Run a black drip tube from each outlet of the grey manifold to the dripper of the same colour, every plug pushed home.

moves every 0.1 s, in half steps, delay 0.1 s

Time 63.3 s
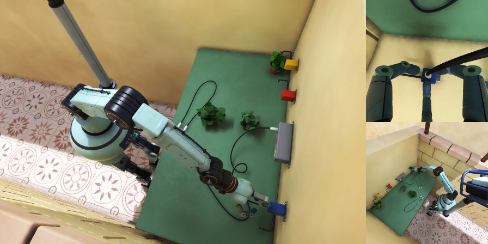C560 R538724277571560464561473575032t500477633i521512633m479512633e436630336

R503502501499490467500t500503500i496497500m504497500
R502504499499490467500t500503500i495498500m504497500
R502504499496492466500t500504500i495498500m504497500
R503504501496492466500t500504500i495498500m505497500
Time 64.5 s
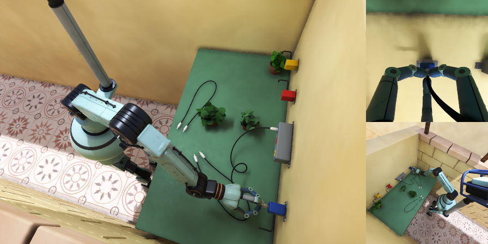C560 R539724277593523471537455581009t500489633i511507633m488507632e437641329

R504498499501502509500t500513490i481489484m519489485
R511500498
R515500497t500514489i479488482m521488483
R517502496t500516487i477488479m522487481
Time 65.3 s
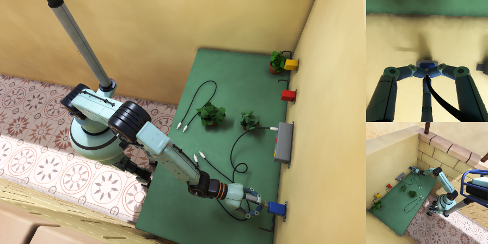C560 R541723277591528470540456580008t500489633i511505633m489506631e437640330

R514500495
hold
R517500496
R518502497
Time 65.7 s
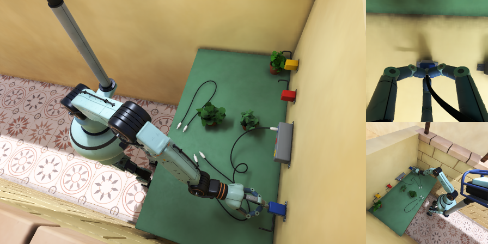C560 R541723277591529470540456580008t500488632i511505633m489506631e437640330

R518502495
R515504494
R509504496
R504502499
R504502499
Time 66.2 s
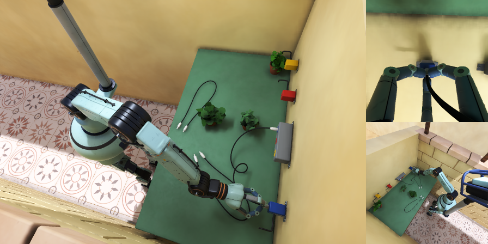C560 R541723277591528470540456580008t500488633i511505633m489506632e437640330

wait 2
R503502498t500509494i486493490m513493491
R502502499t500500499i499500500m501500500
R494500502501502504500t500498500i502501500m498501500
R488498504501504512500t500495500i504502500m496502500
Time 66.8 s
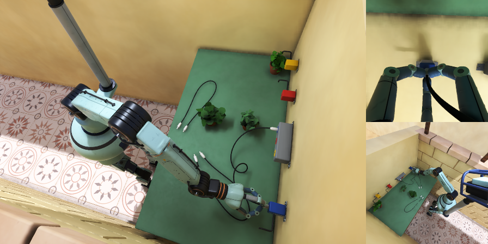C560 R541723277591528470540456580008t500488633i511505633m489506632e437639330

R483492504499506520500t500489501i510506499m491505500
R483486504498506528500t500489500i509506499
R486482505497506534500t500493500
R491480504497506534500
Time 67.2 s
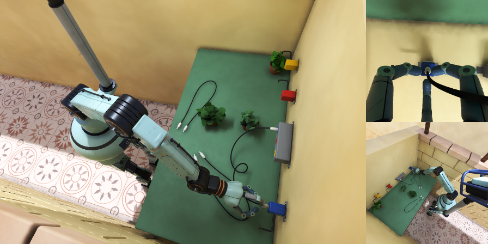C560 R538722278585540467548462579026t500478633i519509633m482510632e436632333

R492478503497506534500i501501500m499501500
R491476501497506534500i500501500
R491474504498506536500
R492468503499504534500
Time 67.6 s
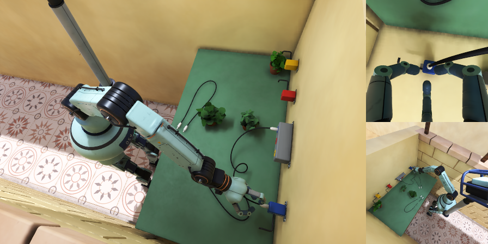C560 R535718278571559462559478578032t500475633i521512632m479512632e434625338

R494464502500504532500
R493464500502504528500
R494466502503502522500
R497468502501500516500
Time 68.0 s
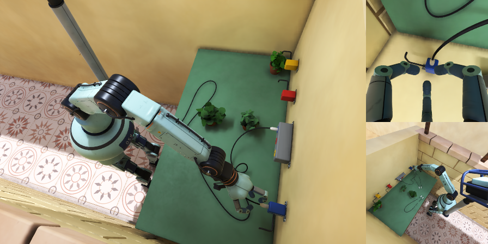C560 R533711279555574461565492576032t500475633i521512632m479512632e433621341

R498480501501500509500
hold
hold
hold
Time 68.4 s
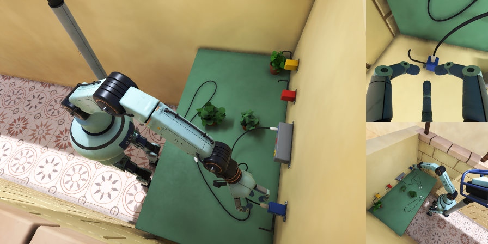C560 R532707279549578462565496576032t500475633i521512632m479512632e433620342

hold
B500502500
B500506500
B500513500
B499521500
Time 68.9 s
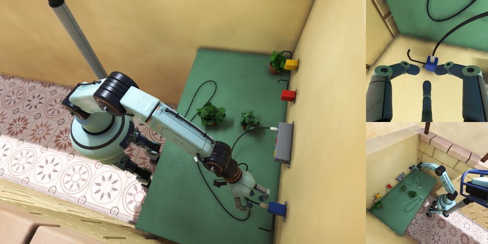C560 R533707280549578462565496576032t500475633i521512632m479512632e433620343

B499527500
B499530500
B499532500
B499533500
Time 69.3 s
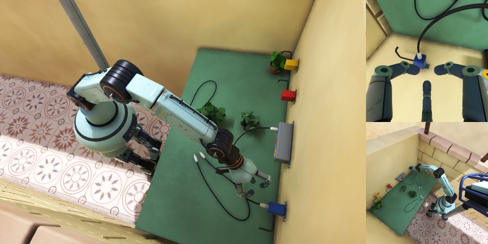C560 R536707292549578462565496576032t500475633i521512632m479512632e436620353

B499533500
B499531500
R499500498 B499527500
B500521500
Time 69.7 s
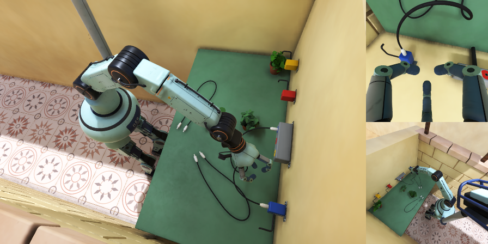C560 R539707306549578462565496576032t500475633i521512632m479512632e439620367

B500515500
B500508500
hold
hold
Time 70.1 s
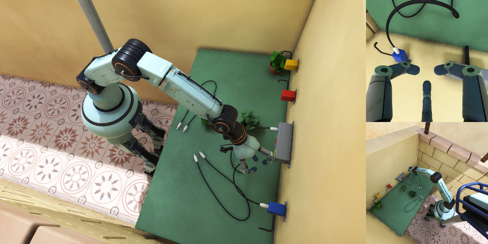C560 R541707311549578462565496576032t500475633i521512632m479512632e441620374

hold
hold
hold
hold
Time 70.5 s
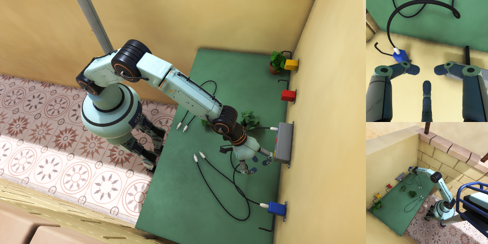C560 R541707311549578462565496576032t500475633i521512632m479512632e441620374

hold
R482500512504502502500
R463502528506502505500
R444504546509504506500
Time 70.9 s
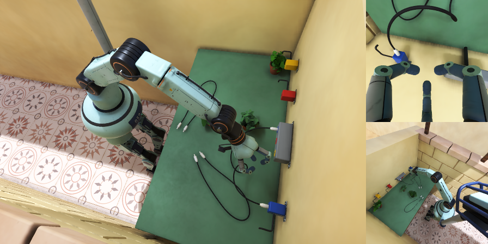C560 R538707313548579463566495575032t500475633i521512632m479512632e440619374

R429510559513506508500
R422516563516508509500
R422522566517508510500
R425524567517508510500
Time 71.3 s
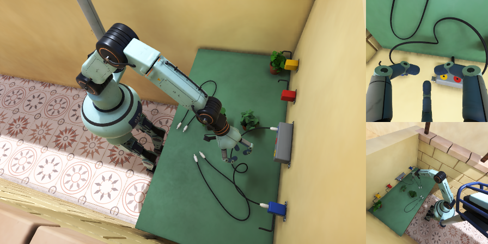C560 R523710325542585468569492572032t500475633i521512632m479512632e433609379

R427526567516510509500
R429530566516510509500
R430532568517510510500
R430534568515510511500
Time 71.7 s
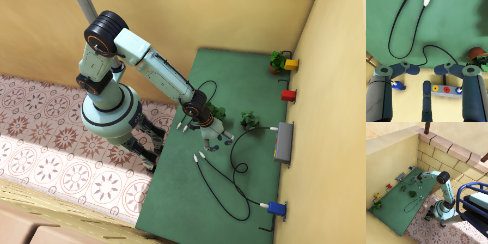C560 R505717341534591476576488565032t500475633i521512632m479512632e426600385

R432536567515510511500
R432538567515510511500
R433540565515510511500
R435540567515510511500
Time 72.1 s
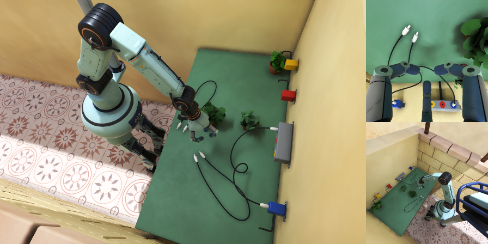C560 R491724354527595483580488558032t500475633i521512632m479512632e424598388

R435542567514510513500
R435544567512510514500
R436544566513510515500
R438544565513510515500
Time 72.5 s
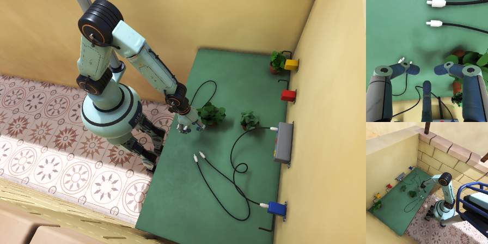C560 R477733369517598490586491551032t500475633i521512632m479512632e423597391

R439546564512508514500
R445542555510506515500
R456534545507504514500
R465528534505504511500
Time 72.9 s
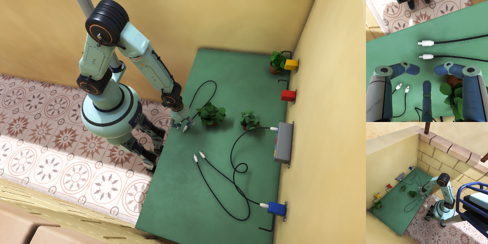C560 R464742381506600497589496545032t500475633i521512632m479512632e427599393

R475520524505502507500
R487510514
hold
hold
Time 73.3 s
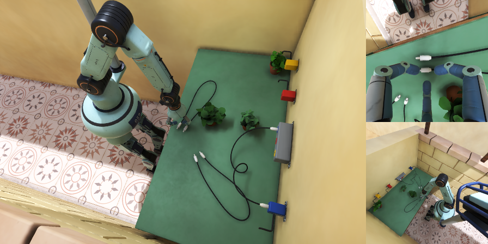C560 R460746386502600499590499544032t500475633i521512632m479512632e430601394

hold
hold
R508518490500498500500t500497499i503502500m497502500
R515536480500494500500
R520544476501492502500t500498500i502501500
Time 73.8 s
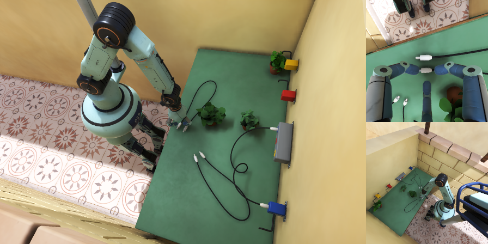C560 R460749385502600499589499545035t500474632i522513632m478513632e431602394

R520542476500492500500
R513536486
R505530497
R500524500
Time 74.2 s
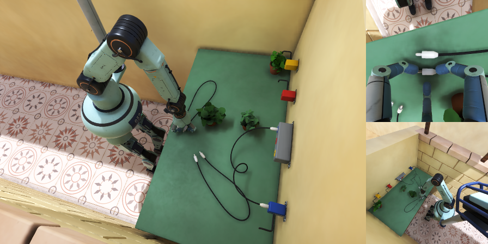C560 R464757381501600499587499549038t500473633i524514632m476514632e439610389

R498522501
hold
R500504500
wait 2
Rt500506501i496498501m504498501
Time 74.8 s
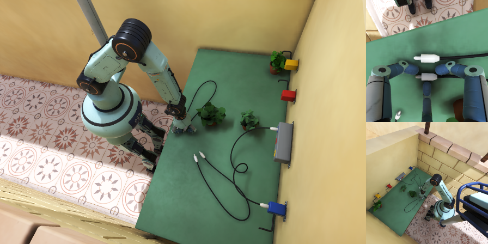C560 R464761381501600499587499549038t500473632i523513632m477514632e441613389

R500504500
Rm504498500
Rt500503500i496498500m504497500
Ri496498500m504497500
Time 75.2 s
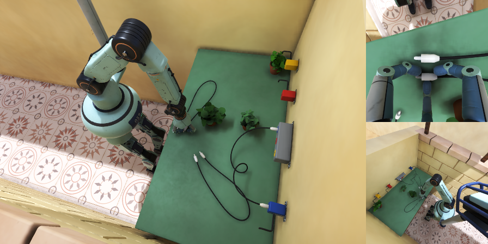C560 R464761381501600499587499549028t500479632i520512632m480512632e441613389

Rt500502500i496498500m504497500
Rt500503501i497498501m504498501
Ri497498501m504498501
Rt500503501i499499501m502499501
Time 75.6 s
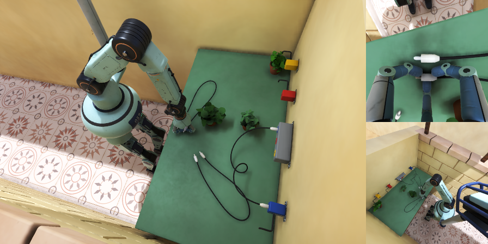C560 R464761381502600499587499549019t500482633i515509633m485508633e441613389

Rt500500499i499499499m502499499
Rt500501498i496498497m504498497
hold
Rt500502499
R500504500
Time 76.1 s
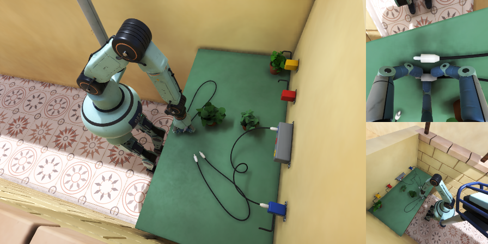C560 R464761381502600499587499549018t500482631i515508631m486508632e442613389

Ri497499499
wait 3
R500502500
R500500500
R495486489
R486466469500496500500
R477460453500494500500
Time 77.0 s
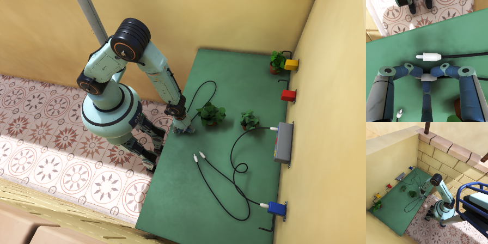C560 R463757378502600499587499550018t500483631i515508632m486508632e438610387

R476468448501494502500
R478482447
R478498450498496501500
R478510450498494501500
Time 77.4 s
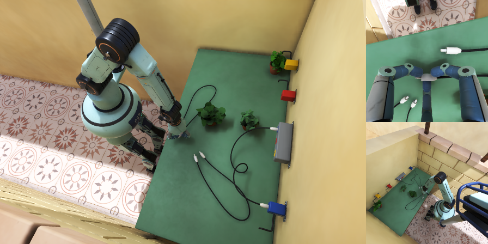C560 R458753368501600500585499552018t500483631i515508632m486508632e433607383

R478522450500494500500
R483528461500496500500
R491530480m504498498
R498522497
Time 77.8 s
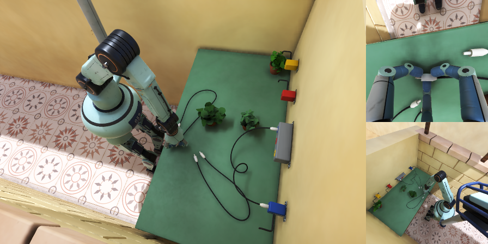C560 R454758359501600500583499556018t500483631i515508632m486508632e433610375

R500510500
hold
hold
hold
Rt500501500i498499499m502499499
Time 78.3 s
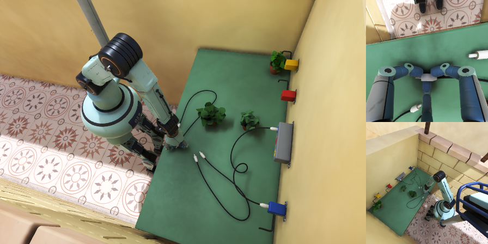C560 R454760359501600499583500556018t500483631i515508632m486508632e434613373

Rt500500499i499500500m501500500
Rt500498500i502501500m498501500
Rt500496500i504502500m496502500
Rt500490502i508505500m491505500
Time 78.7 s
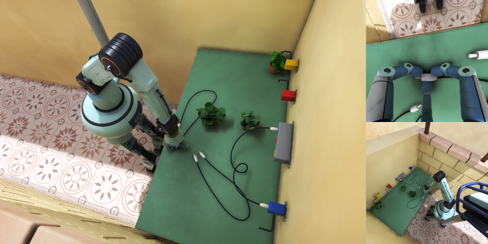C560 R454760359501600499583500556021t500481631i516509632m484509632e434613374

Rt500492500
Rt500495500m495503500
Rt500499500
hold
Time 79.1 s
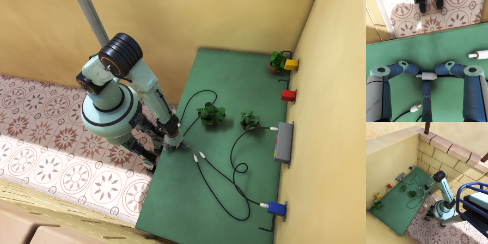C560 R454760359501600499583500556038t500473633i523513632m477513632e434613374

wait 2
R500498500
R500484500
R500464500
R500446500
R498436501
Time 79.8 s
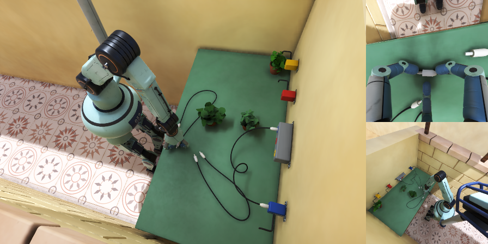C560 R454755359501600499583499556038t500473633i523513632m477513632e430607376

R498448501
R500474500
hold
hold
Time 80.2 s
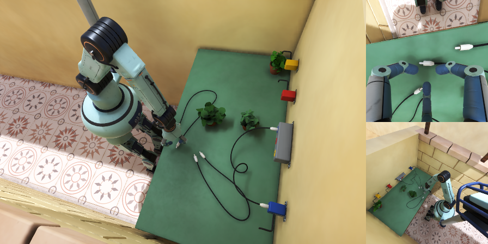C560 R454746359501600499583499556038t500473633i523513632m477513632e425602379

hold
hold
R501500502498510501500t500503499i498499499m502499499
R504500502498520504500t500508497i492495496m509495496
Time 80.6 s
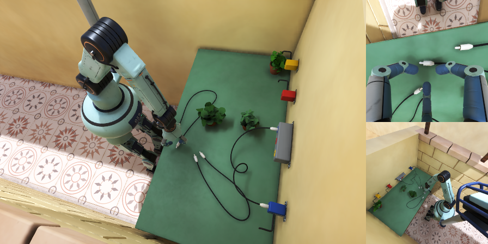C560 R454746359501600499584500555038t500473632i523513632m477513632e425602379

R505500504498532504500t500503499i497498499m504498499
R505498507496542505500t500507497i491495496m509495495
R505498507493546507500t500497502i502502503m497502503
R505498507493546507500t500497502i503502503
